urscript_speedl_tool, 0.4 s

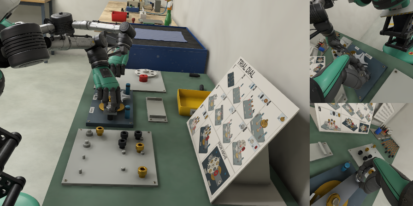R -113 451 971, 1 100 0, 53 0 -85, 18, tips 5 30 123, 25 64 125, 6 64 124, -10 43 56, -22 41 51. L -135 450 1227, 0 100 0, 28 0 96, 15, tips 26 -33 123, 23 -61 124, 6 -64 124, -10 -43 56, -22 -42 51. Base. Camera 505, 3 40 92, 100 -9 0

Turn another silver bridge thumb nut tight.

speedl(in_tool([0.001, 0.000, -0.001, 0.00, 0.00, 0.00]), a=5) # right
rq_move(191) # right
set_thumb([-0.015, -0.034, 0.007]) # right
set_index([0.005, 0.024, 0.005]) # right
set_middle([0.001, 0.018, 0.005]) # right
set_ring([0.000, -0.003, 0.001]) # right
set_little([0.000, 0.000, 0.000]) # right
speedl(in_tool([-0.001, 0.000, -0.003, 0.00, 0.00, 0.00]), a=5) # left
rq_move(202) # left
set_thumb([0.009, 0.026, 0.006]) # left
set_index([0.002, -0.018, 0.004]) # left
set_middle([-0.001, -0.019, 0.005]) # left
set_ring([0.000, 0.000, 0.000]) # left
set_little([0.000, 0.000, 0.000]) # left
set_base([0.001, 0.000, 0.001])
